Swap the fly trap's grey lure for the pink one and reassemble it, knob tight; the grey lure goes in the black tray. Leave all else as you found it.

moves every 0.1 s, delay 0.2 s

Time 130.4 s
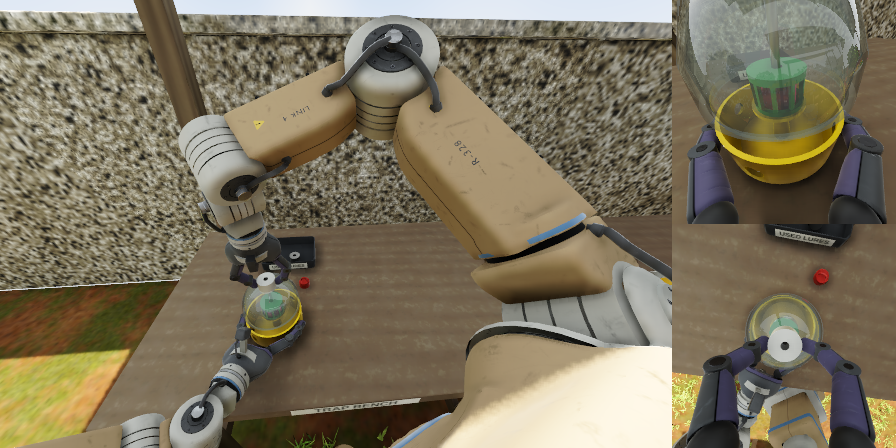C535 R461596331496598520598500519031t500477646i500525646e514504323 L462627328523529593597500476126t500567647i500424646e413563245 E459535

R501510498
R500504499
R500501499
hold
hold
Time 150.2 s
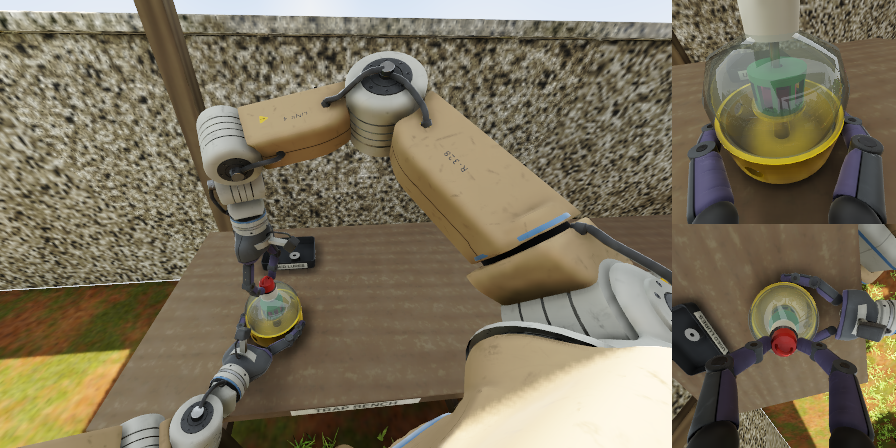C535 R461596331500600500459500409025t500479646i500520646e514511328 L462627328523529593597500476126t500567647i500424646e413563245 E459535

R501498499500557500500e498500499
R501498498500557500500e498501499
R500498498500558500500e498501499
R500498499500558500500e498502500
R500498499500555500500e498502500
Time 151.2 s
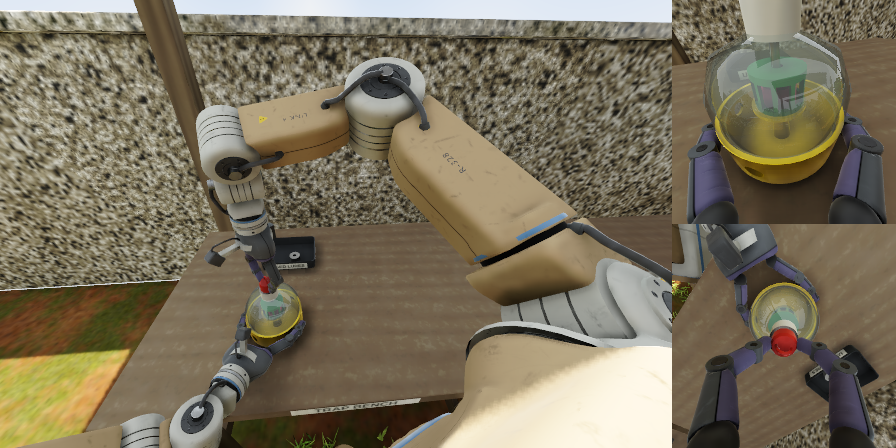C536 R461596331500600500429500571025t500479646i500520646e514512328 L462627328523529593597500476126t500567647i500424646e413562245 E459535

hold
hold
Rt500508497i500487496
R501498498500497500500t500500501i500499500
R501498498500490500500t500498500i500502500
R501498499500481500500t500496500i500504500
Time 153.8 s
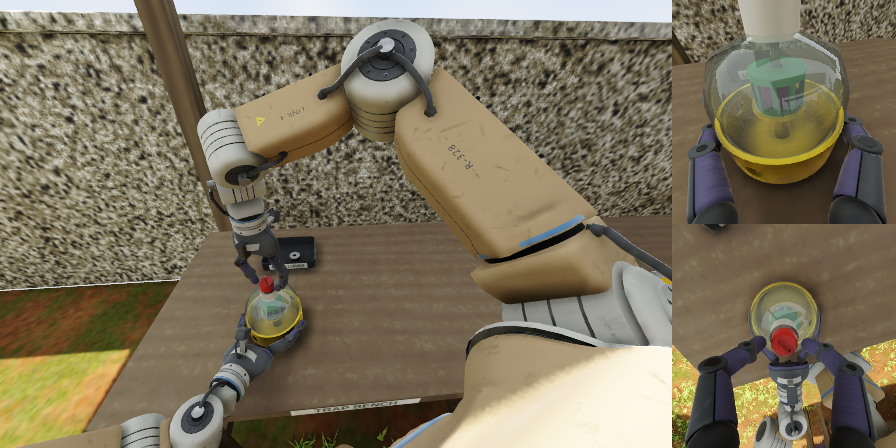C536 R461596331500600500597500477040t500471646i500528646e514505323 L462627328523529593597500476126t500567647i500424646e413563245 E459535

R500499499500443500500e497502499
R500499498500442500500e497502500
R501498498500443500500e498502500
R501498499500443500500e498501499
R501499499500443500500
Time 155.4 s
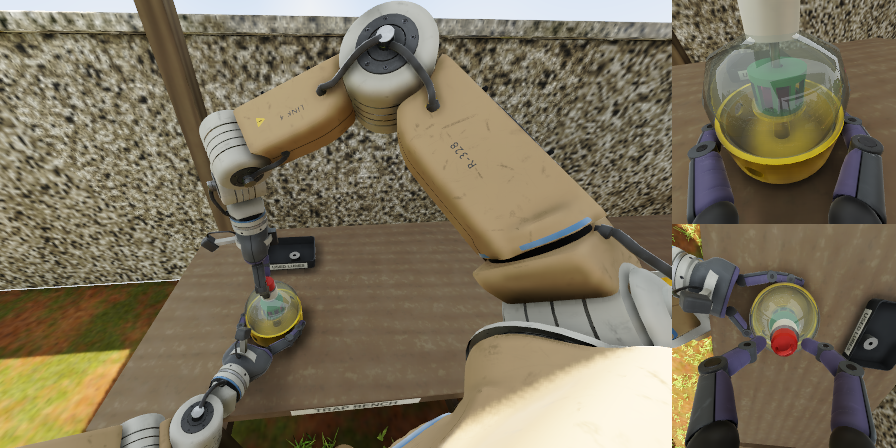C535 R461596331500600500478500598039t500472646i500528646e514502321 L462627328523529593597500476126t500567647i500424646e413563245 E459535

Rt500505500i500496500
R501499499500503500500t500505500i500496500
R501498499500510500500t500503499i500495499
R500499499500519500500t500509496i500486495
R500499499500534500500t500515493i500478491
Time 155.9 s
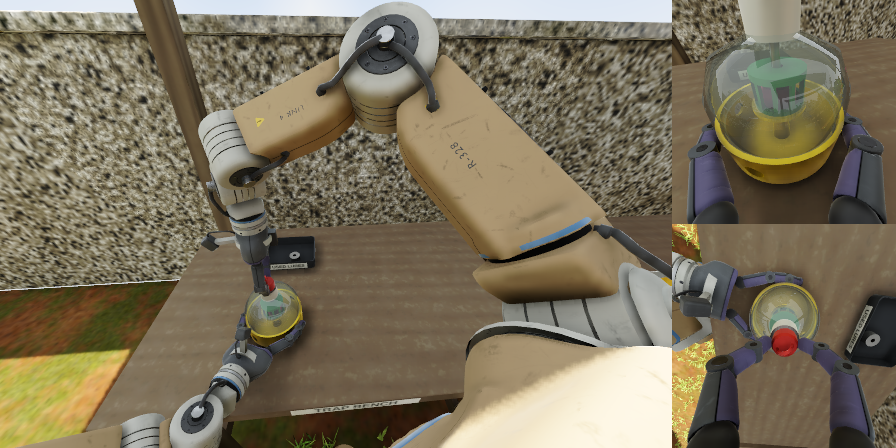C535 R461596331500600500483500599028t500478647i500523647e514503321 L462627328523529593597500476126t500567647i500424646e413563245 E459535

R501498499500547500500t500516494i500477491
R501498499501553500500t500516494i500477491
R500498498501556500500
R500498498500558500500t500516494
R501498498500556500500
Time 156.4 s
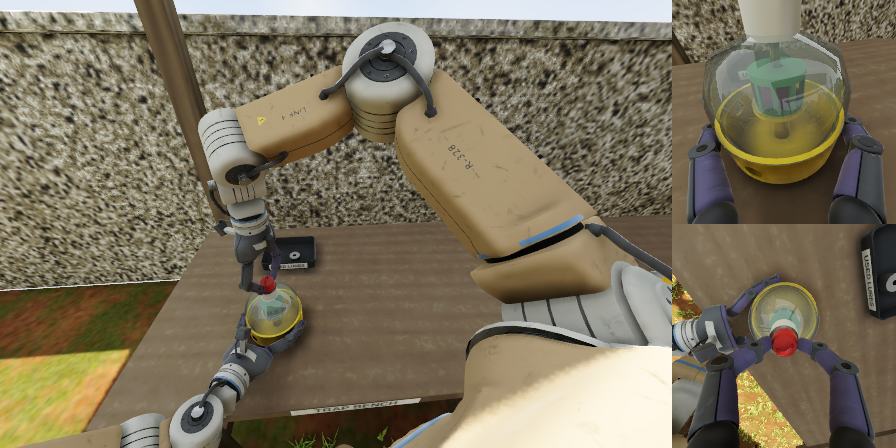C536 R461596331500600500548500588025t500480646i500521646e514506324 L462627328523529593597500476126t500567647i500424646e413562245 E459535

R501498498500557500500
R501498499500557500500e498505502
R500498499500557500500
R500498498500557500500e497501499
R501498498500558500500
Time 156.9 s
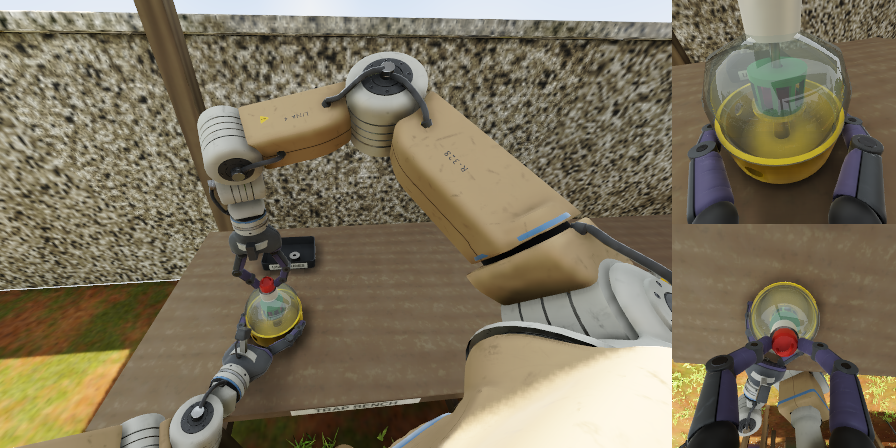C536 R461596331500600500600500501025t500480645i500521646e515511328 L462627328523529593597500476126t500567647i500424646e413562245 E459535

R501498498500556499500e497500498
R501498499500558499500e497499497
R500498498500558500500e497500498
R500498498500557500500e498501499
R501498498500556500500
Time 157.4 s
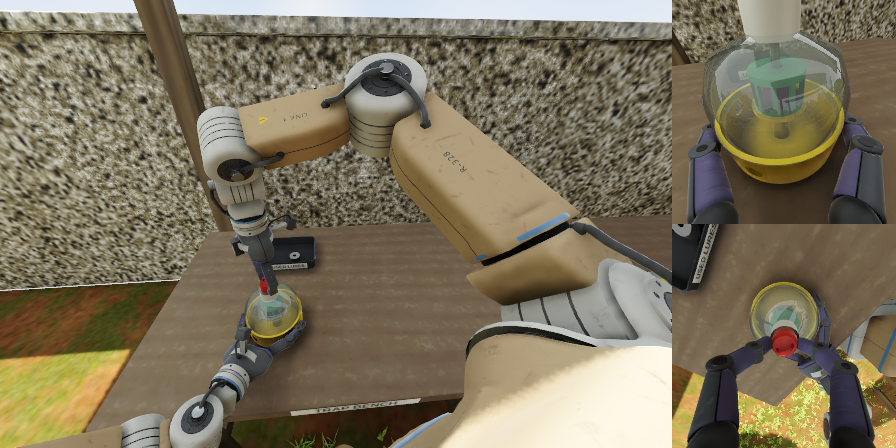C536 R461596331500600500559500419025t500480645i500521646e514511328 L462627328523529593597500476126t500567647i500424646e413563245 E459535

R501498498500557500500e497501499
R500498499500558500500e497500498
R500498498500556500500e497500498
R500498498500558500500e497500498
R500498498500558500500
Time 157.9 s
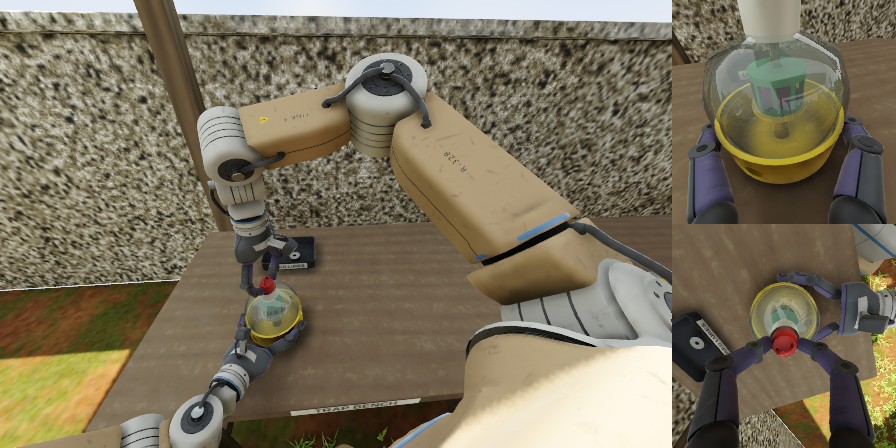C536 R461596331500600500450500413025t500480645i500521646e514511328 L462627328523529593597500476126t500567647i500424646e413563245 E459535

R500498499500558500500e498501499
R500499499500558500500e498501499
R500498498500556500500e498501499
R501498498500556500500
R500498499500553500500e498501499
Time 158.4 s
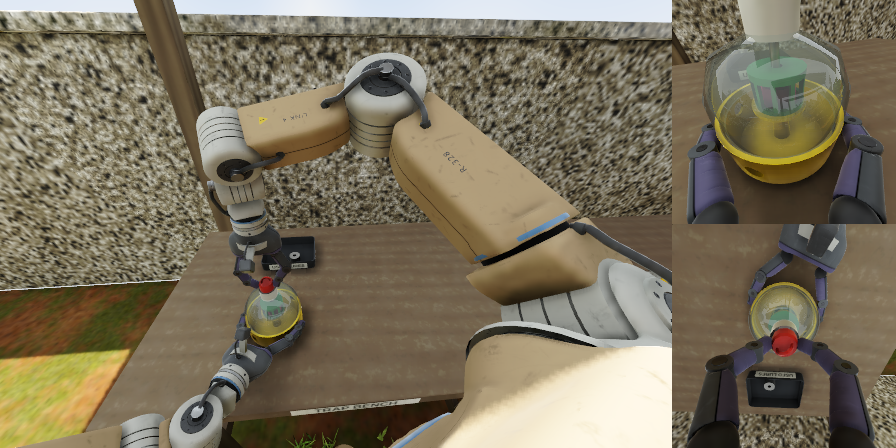C536 R461596331500600500400500501025t500480645i500521646e514511328 L462627328523529593597500476126t500567647i500424646e413563245 E459535

R500498499500541500500
R501498498501526500500
R501498498500513500500
hold
R500498499
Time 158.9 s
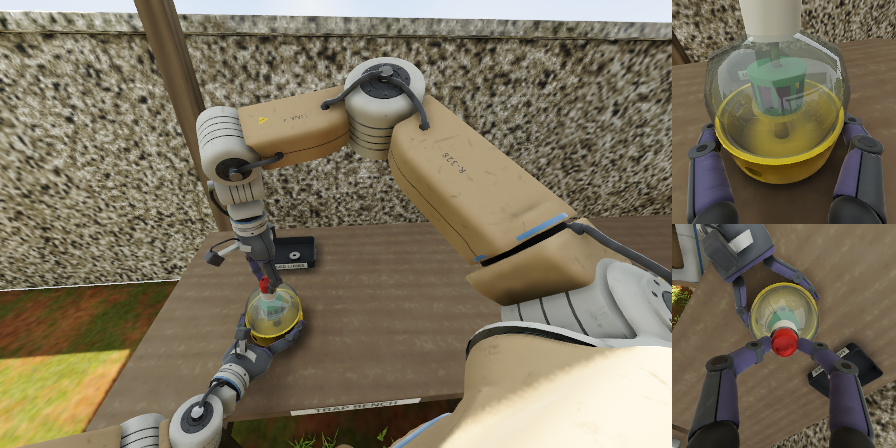C536 R461596331500600500432500573025t500480645i500521646e514512328 L462627328523529593597500476126t500567647i500424646e413563245 E459535

hold
Rt500512496i500482494
Rt500504499i500494499
R500498498501497500500t500499500i500501500
R500498498501489500500t500497500i500503500
R501498499500480500500t500496500i500505500e499495496
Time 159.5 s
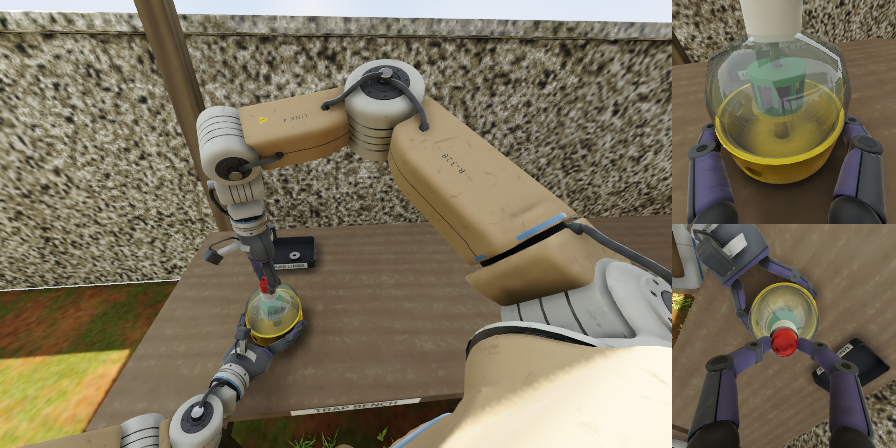C536 R461596331500600500434500575026t500479646i500522646e514513328 L462627328523529593597500476126t500567647i500424646e413563245 E459535

R501499499500465500500t500494500i500506500
R501499498500451500500i500504500
R500498498500443500500t500497500
R500499499500441500500e498490492
R501499499500440500500
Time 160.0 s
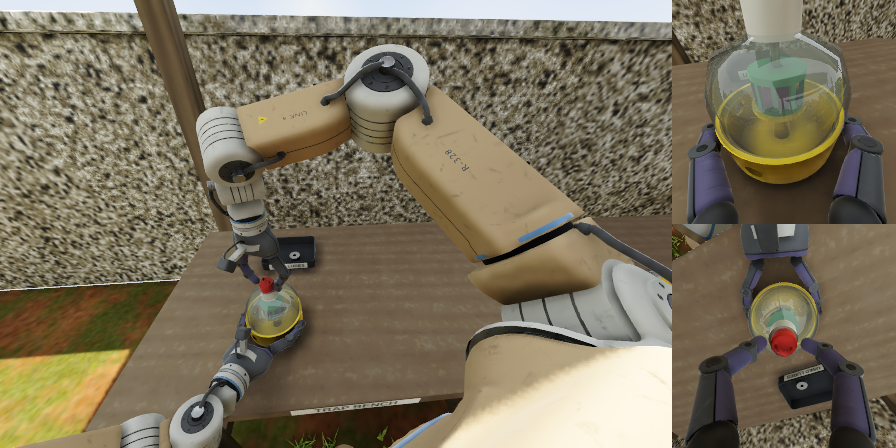C536 R461596331500600500403500525040t500471646i500528646e514510327 L462627328523529593597500476126t500567647i500424646e413562245 E459535

R501498498500442500500
R501498498500441500500e498500498
R501499499500440500500
R501499499500440500500e497503501
R500498499500441500500e497504501
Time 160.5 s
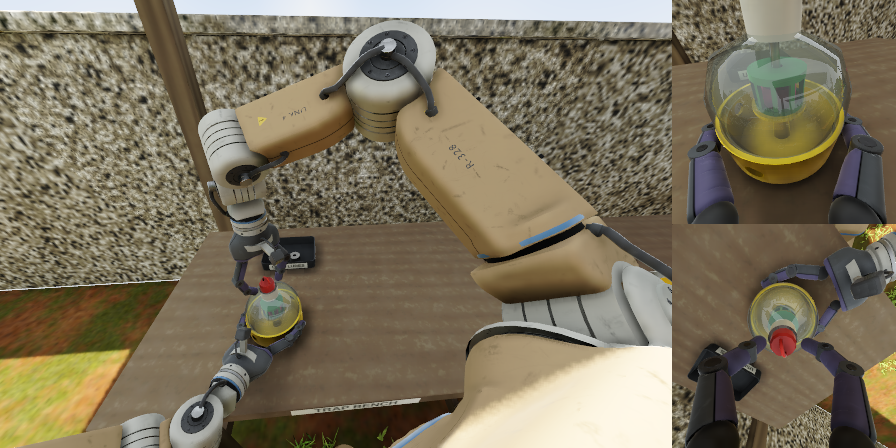C535 R461596331500600500434500425040t500471646i500528646e514505324 L462627328523529593597500476126t500567647i500424646e413562245 E459535

R500499499500441500500
R500499498500440500500e497501499
R501498498501440500500e498502500
R501499499501440500500
R501499499500441500500e498502500
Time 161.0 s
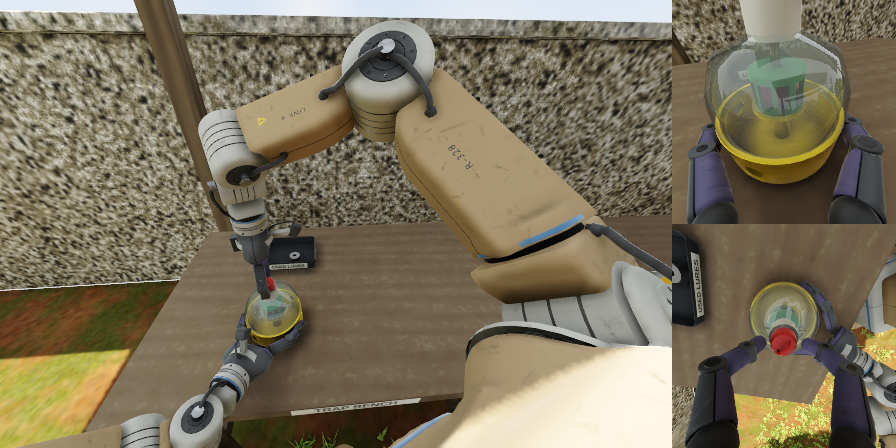C535 R461596331500600500537500407040t500471646i500528646e514506324 L462627328523529593597500476126t500567647i500424646e413563245 E459535

R500498498500440500500e498503502
R500499499500441500500
R501499499500441500500e498501499
R501498498500440500500e499504502
R500499498500440500500
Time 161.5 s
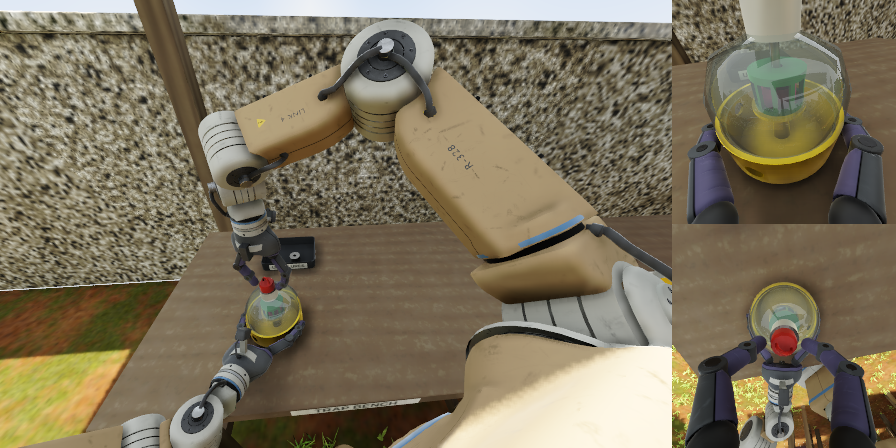C536 R461596331500600500599500490040t500471646i500528646e514505323 L462627328523529593597500476126t500567647i500424646e413563245 E459535

R500499499500441500500e498501499
R501498499500440500500e499504502
R501498499500442500500
R500499499500445500500
R500499498500458500500
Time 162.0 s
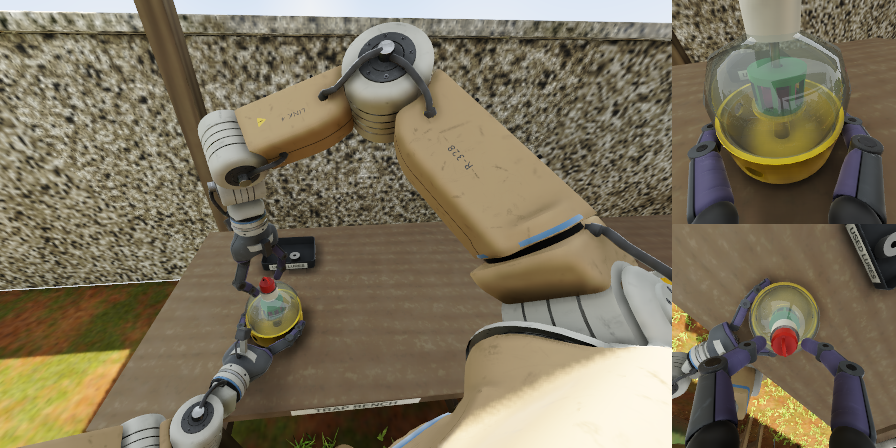C535 R461596331500600500554500584040t500471646i500528646e514506324 L462627328523529593597500476126t500567647i500424646e413563245 E459535

R501499498500472501500
R501498499500486501500
R500498499500495500500
hold
hold
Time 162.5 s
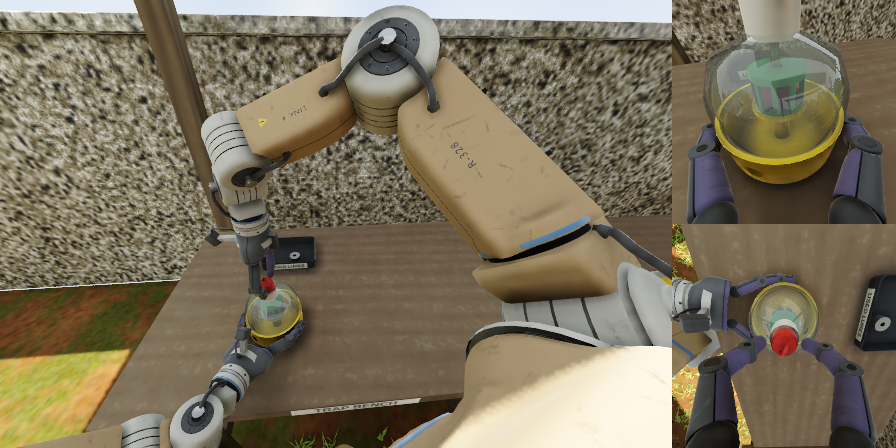C535 R461596331500600500501500600040t500471646i500528646e514503322 L462627328523529593597500476126t500567647i500424646e413563245 E459535

R501499499500502500500t500505500i500496500
R500499499500503500500
Rt500505500i500496500
R500498498500502500500t500505500i500496500
R501498498500503500500t500505500i500496500
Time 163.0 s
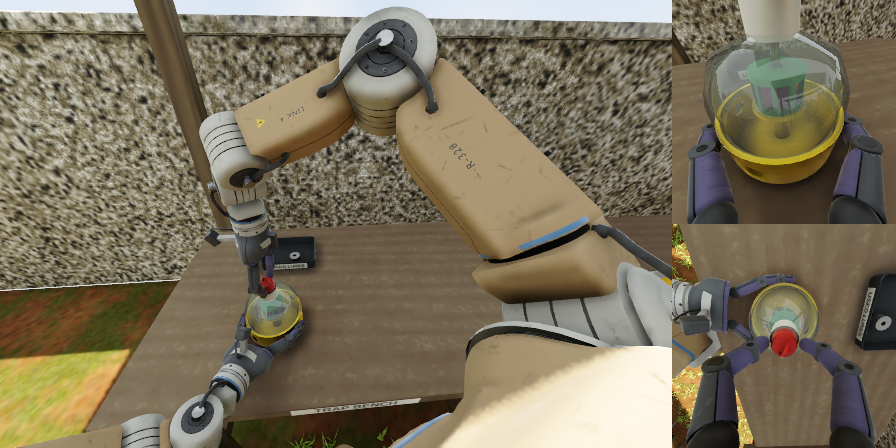C535 R461596331500600500502500600034t500475646i500526646e514503322 L462627328523529593597500476126t500567647i500424646e413563245 E459535

R501498498500504500500t500505500i500501500
R501499499500510500500t500504498i500493498
R501499499501519500500t500512495i500481493
R500499499501534500500t500519491i500469487
R500498499500547500500t500521491i500469486
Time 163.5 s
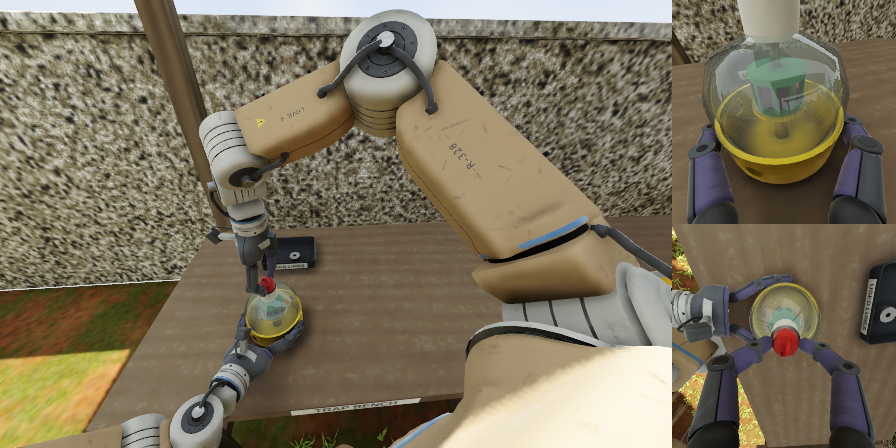C535 R461596331500600500515500599027t500479646i500523646e514504322 L462627328523529593597500476126t500567647i500424646e413563245 E459535

R500498499500554500500
R501498499500557500500
R501498498500555500500
R501498498500553500500
R500498498500545500500
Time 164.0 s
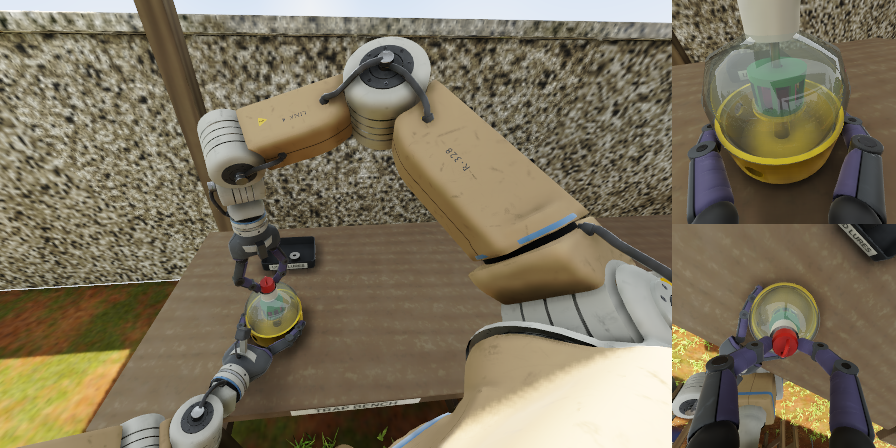C536 R461597331500600500587500549025t500480645i500521646e514508326 L462627328523529593597500476126t500567647i500424646e413563245 E459535

R500498498500540500500
R500498498500537500500e497500498
R500498498500536500500
R501498498500536500500
R501498499500536500500e497500498
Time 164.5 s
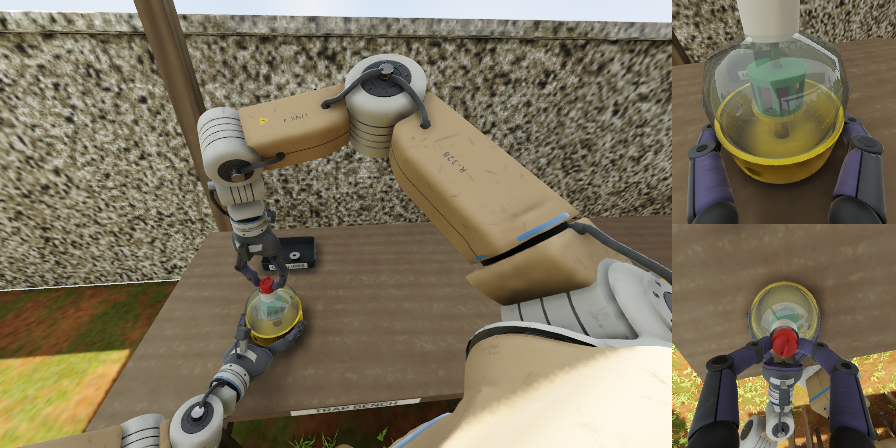C536 R461596331500600500596500473024t500480645i500521646e514511328 L462627328523529593597500476126t500567647i500424646e413563245 E459535

R500498499500536500500
R500498498500536500500e497500498
R501498498500536500500
R501498498500536499500e497502499
R500499499500536499500e497499497
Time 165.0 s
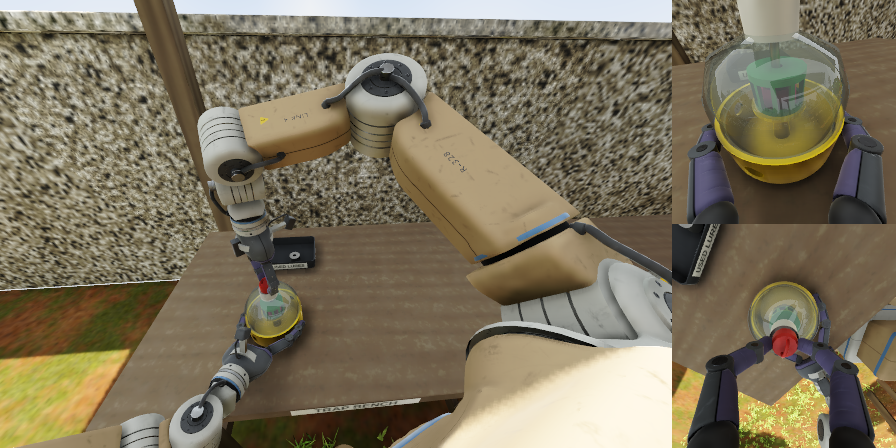C536 R461596331500600500563500423024t500480645i500521646e514511328 L462627328523529593597500476126t500567647i500424646e413562245 E459535

R500499498500536500500
R501498498500536500500
R501498498500537500500e498500499
R500498498500537500500
R500498498500536500500e497500498
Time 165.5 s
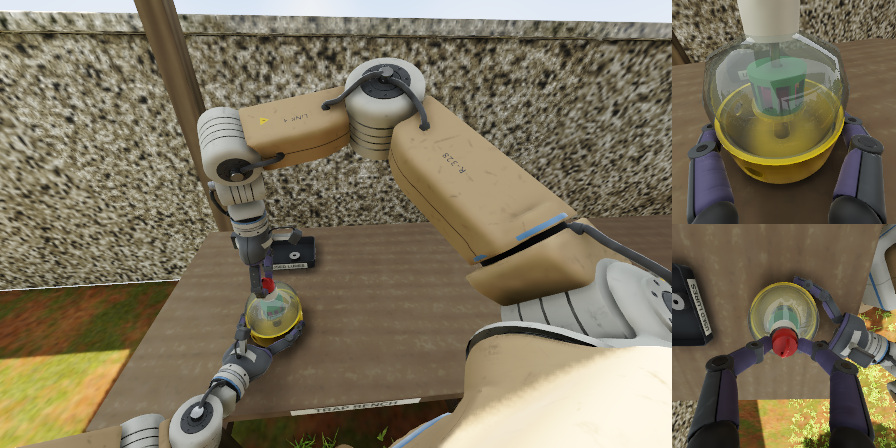C536 R461597331500600500495500400024t500480645i500521646e514512328 L462627328523529593597500476126t500567647i500424646e413563245 E459535

R500499499500536500500
R500498498500536500500e497502499
R500498498500536500500e498498497
R500498498500537500500
R500499498500537500500
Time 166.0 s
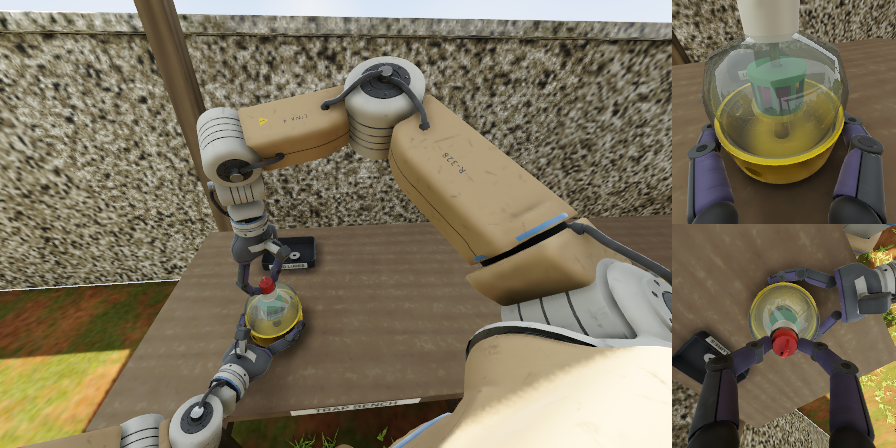C536 R461597331500600500435500424024t500480645i500521646e514512328 L462627328523529593597500476126t500567647i500424646e413563245 E459535

R500499499500534500500e498500499
R500498499500523500500
R500499498500488500500e499504501 L500499499500500500500
hold
hold
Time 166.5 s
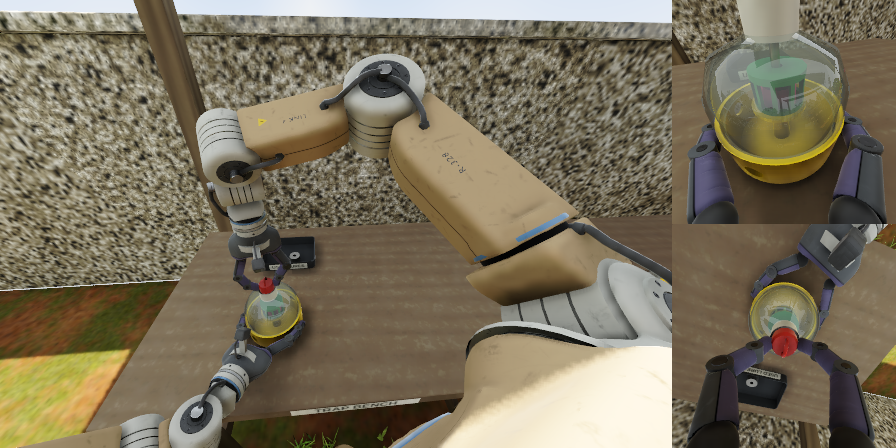C535 R461597331500600500406500465024t500480645i500521646e514511328 L462627328524529593597500475126t500567647i500424646e413563245 E459535

hold
hold
R500498498500505500500
R500498498500511500500e498497497
R501499498500514500500
R501499498501515500500
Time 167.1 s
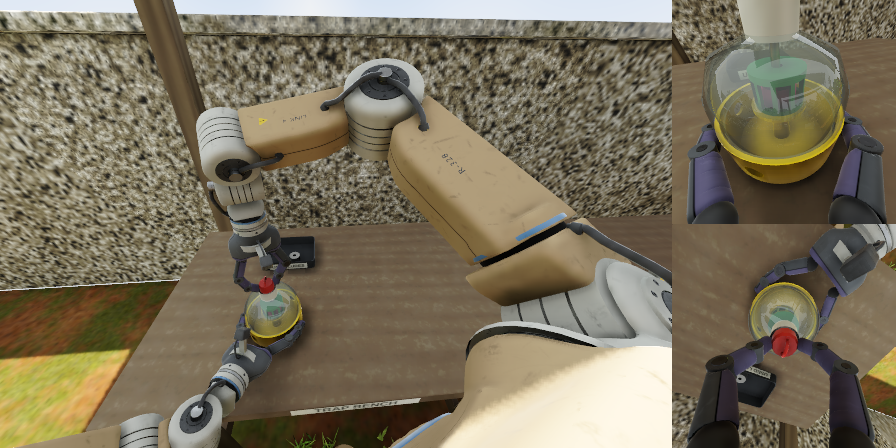C535 R461597331500600500411500454024t500480645i500521646e514513328 L462627328524529593597500475126t500567647i500424646e413562245 E459535

R501499499500516500500
R500498498500516500500e498500498
R500498498500516500500e498496496
R500498498500515500500
R500499499500512500500
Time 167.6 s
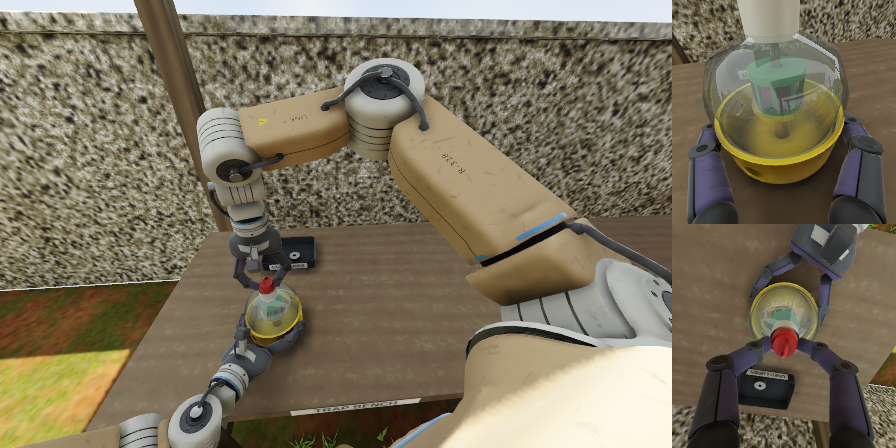C536 R461597331500600500402500481024t500480645i500521646e514512328 L462627328524530592597500475126t500567647i500424646e413562245 E459535

R500499499500508500500
R500498498500506500500
R500499499500498500500
hold
hold
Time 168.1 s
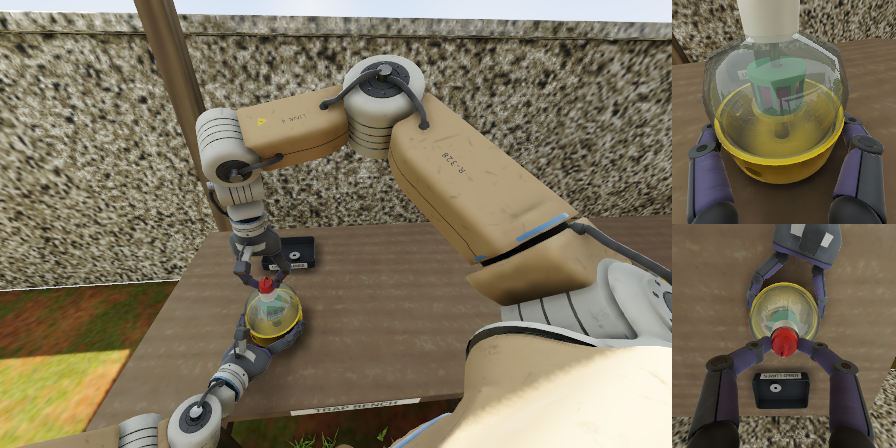C535 R461597331500600500400500500024t500480645i500521646e514512328 L462627328524530592597500475126t500567647i500424646e413562245 E459535

L500498499500500500500
hold
R501498498t500512496i500483494 L500499498t500490502i500513504
Rt500501500i500498500 Lt500499500i500501500
Rt500498500i500502500 L500499498t500502500i500498499
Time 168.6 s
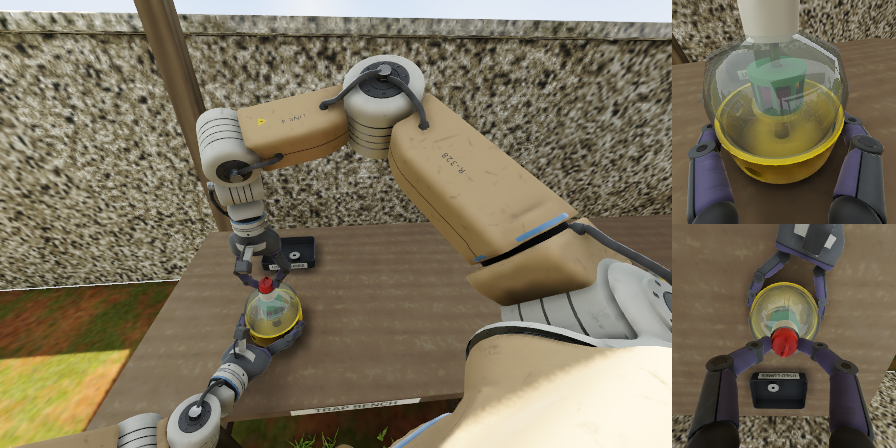C535 R461597331500600500400500496024t500480645i500521646e514512328 L462627328524530592597500475126t500567647i500424646e412562245 E459535

R500497499t500496500i500504500 L500498497t500504500i500496498
R500495499t500490500i500509500 L499497495t500513496i500492495
R501491498t500477499i500521500 L499495493499500500500t500522488i500482487
R502483498t500481500i500517501 L497492486497500501500t500518489i500488491
R503472498t500489500i500512500e503480488 L494488475494500502500t500510493i500494496
R511466494e512475490 L492483466492500502500
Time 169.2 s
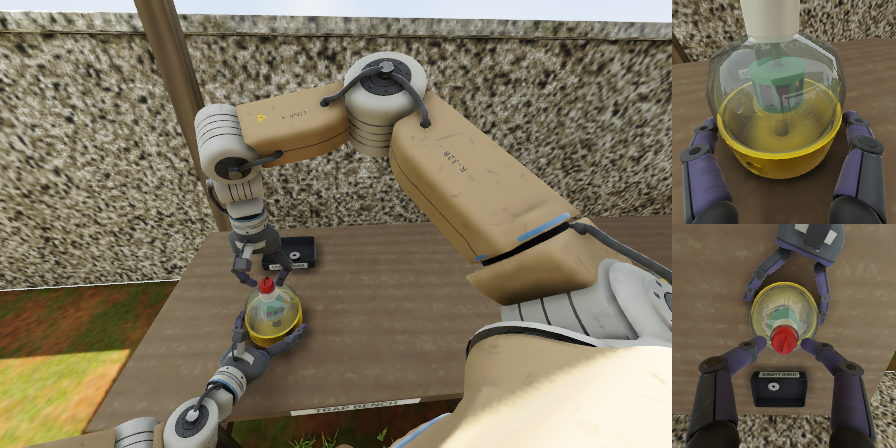C536 R461595331500600500400500496047t500468646i500531646e514511327 L461626327524530592597500475126t500581643i500415640e412561245 E459535

R527469488e527475498 L490475461490500502500
R539477486e537478503 L491469462489500503500
R541487485500500500500e537486506 L494467470490500503500i500501500
R535494487e531493507 L495470479492500502500
R525497491 L497478487494500501500e495468490
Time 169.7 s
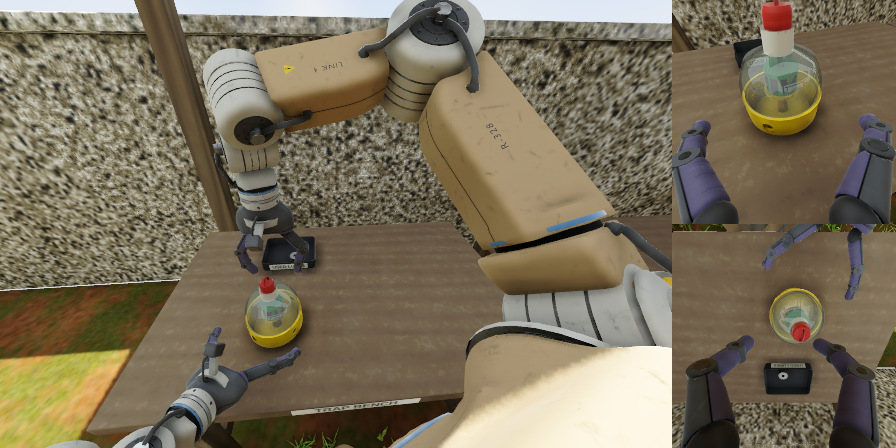C535 R471581328500600500400500496069t500456646i500543646e526499325 L457617310522545586597500475126t500591635i500409636e401542241 E459535

R514498495 L498487493e496484493
Le498492497
R501498498
hold
hold
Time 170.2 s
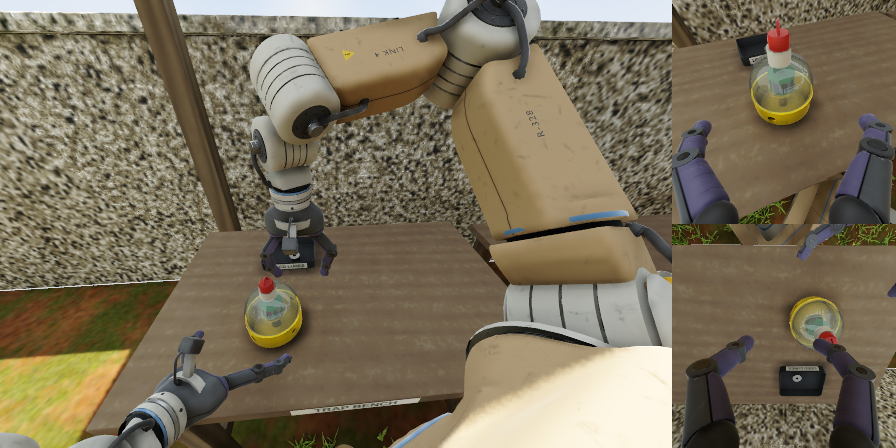C535 R482579324500600500400500496069t500456646i500543646e536496328 L455607303521553582597500475126t500591635i500410636e399528237 E459535

hold
hold
hold
hold
hold
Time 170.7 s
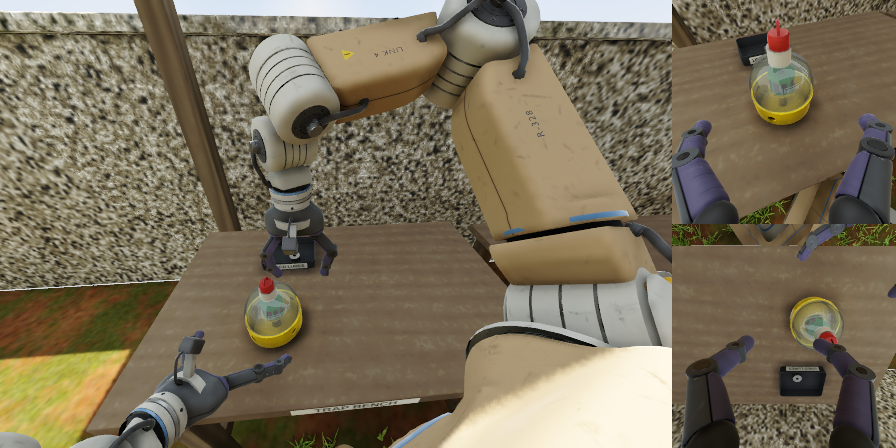C535 R482579324500600500400500496069t500457646i500543646e536496327 L455608304521553582597500475126t500591635i500410636e399528237 E459535

hold
hold
hold
hold
hold
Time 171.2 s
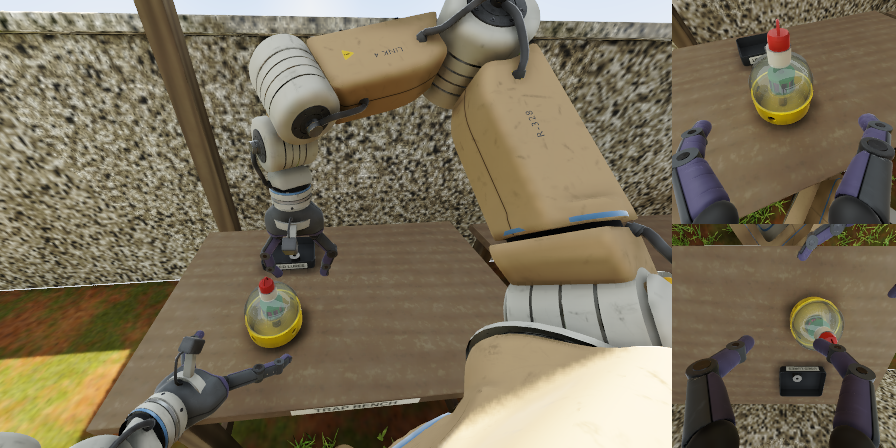C535 R482579324500600500400500496069t500456646i500543646e536496327 L455608304521553582597500475126t500591635i500410636e399528237 E459535

done
